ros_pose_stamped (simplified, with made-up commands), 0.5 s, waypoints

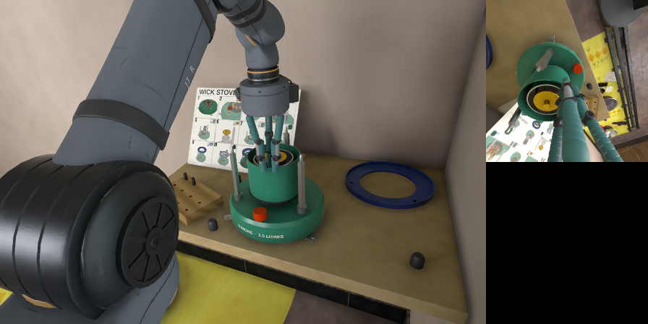R 665 105 192, 2 1 -100, -96 -26 -2, 16. Base. Camera 117 -145 523, 77 45 -46, 45 -89 -11
pose: {position: {x: 0.6655, y: 0.1047, z: 0.1922}, orientation: {x: -0.794, y: 0.608, z: -0.005, w: 0.012}}
gripper: {position: 0.0160}
base: {forward: 0.0000, left: 0.0000, turn_left: 0.000}

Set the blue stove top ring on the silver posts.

pose: {position: {x: 0.6837, y: 0.0691, z: 0.2522}, orientation: {x: -0.841, y: 0.540, z: -0.036, w: 0.013}}
gripper: {position: 0.0230}
base: {forward: -0.0001, left: 0.0005, turn_left: 0.000}
